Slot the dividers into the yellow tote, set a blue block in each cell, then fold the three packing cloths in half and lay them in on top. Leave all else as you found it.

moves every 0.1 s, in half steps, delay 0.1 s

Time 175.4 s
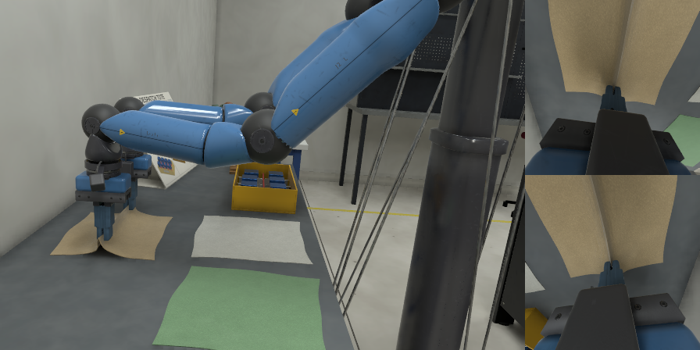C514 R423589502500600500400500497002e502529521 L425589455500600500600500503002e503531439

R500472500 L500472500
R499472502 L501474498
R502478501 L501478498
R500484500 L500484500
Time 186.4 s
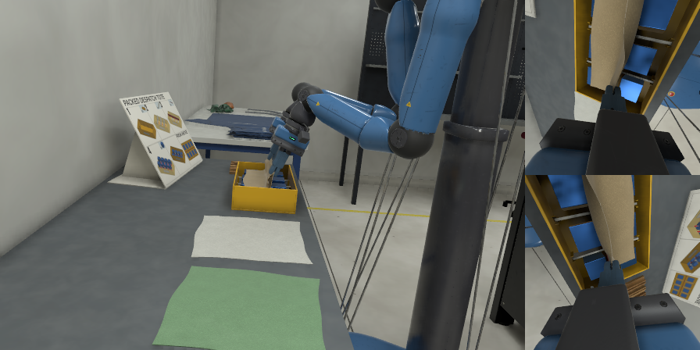C514 R512576593462592500408462499002e613530580 L513576547462592500592538501002e584533485

R516518502499500504500 L514516500
R514518500501500506500 L514518500499502504500
R514518500 L514518500499500504500
R513516499499500504500 L514518500501500506500
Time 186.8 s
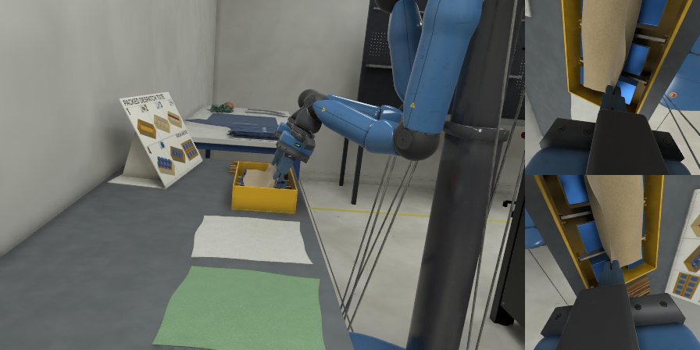C514 R515580593459591500409459499002e618529579 L516580547459591500591541501002e586533482

R512516501499500504500 L513516499
R510514500 L510514500500500503500
R507510500500500503500 L507510500
R504506501 L503506500499500502500
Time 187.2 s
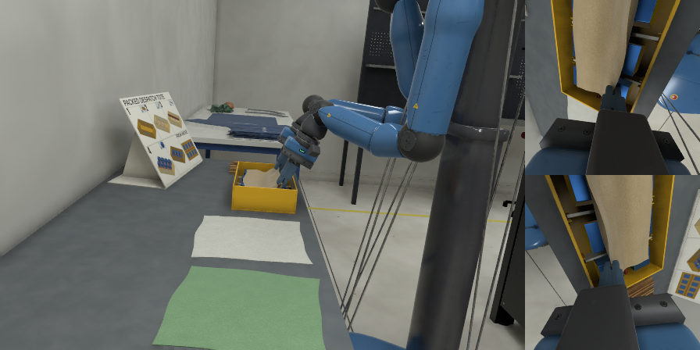C514 R518583594457590500410457499002e621528578 L518583547457590500590543501002e588533480

hold
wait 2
R500498500500500500512 L502498501500500500512
hold
R500500500 L500500500
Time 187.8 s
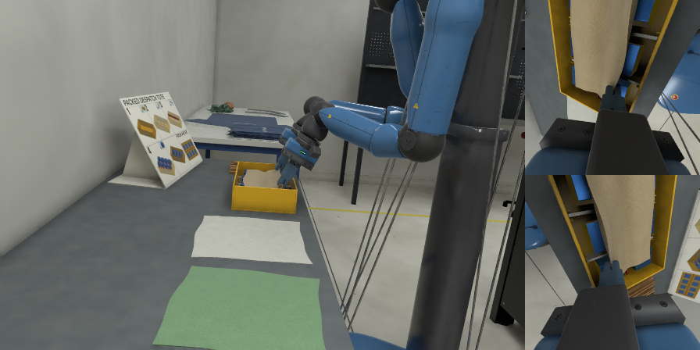C514 R518583594457590500410457499002e622527578 L518583547456590500590544501002e588533480

hold
hold
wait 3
R503498500 L503498500
R506498499 L504498501
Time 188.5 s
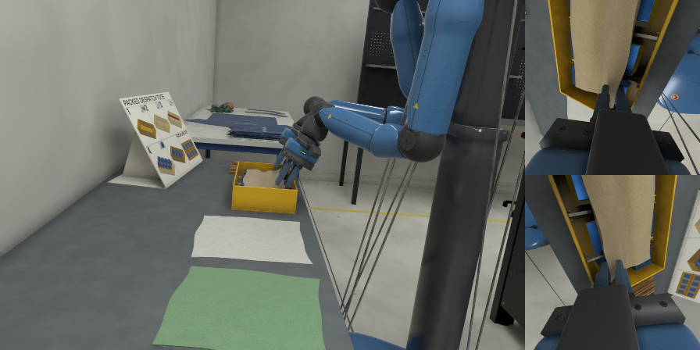C514 R518583594456590500410456499014e622527578 L518583547456590500590544501014e588533480

R508498499 L509498501
R513496499 L513496499
R513492499 L513490499
R510488500 L511486498501500498500
